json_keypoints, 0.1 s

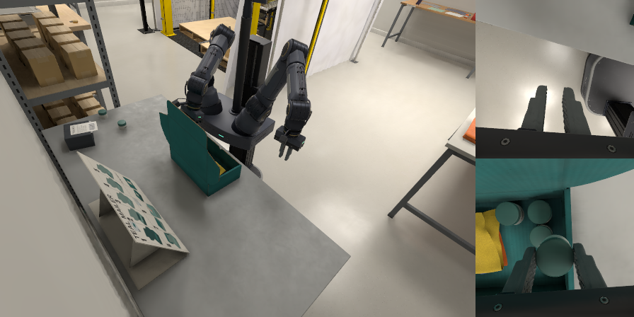R 431 60 143, 26 -4 -97, -15 -99 0, 41. L 296 493 181, 0 0 -100, 1 -100 0, 18. Base. Camera 1066 757 885, -61 -39 -69, -61 78 10
{"right": {"points": [400.0, 65.5, 258.6, 435.4, 90.6, 142.6, 426.4, 30.3, 142.9]}, "left": {"points": [295.4, 493.3, 301.2, 295.6, 474.5, 181.2, 295.4, 512.1, 181.2]}, "base": [0.0, 0.0, 0.000]}

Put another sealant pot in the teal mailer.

{"right": {"points": [407.4, 106.6, 255.8, 442.9, 129.7, 139.8, 433.2, 72.0, 140.1]}, "left": {"points": [295.3, 493.6, 301.0, 295.5, 474.8, 181.0, 295.3, 512.3, 181.0]}}
